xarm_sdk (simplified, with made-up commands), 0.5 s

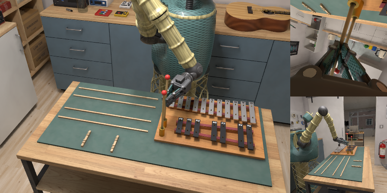R 681 -155 185, 77 -61 -21, 62 78 -1, 9. Base. Camera 1680 -252 977, -79 0 -61, -1 100 1
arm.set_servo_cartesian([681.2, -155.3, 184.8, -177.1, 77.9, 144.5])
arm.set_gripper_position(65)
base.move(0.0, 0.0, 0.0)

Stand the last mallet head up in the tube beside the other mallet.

arm.set_servo_cartesian([681.0, -154.8, 172.2, -177.1, 78.3, 144.4])
arm.set_gripper_position(2)
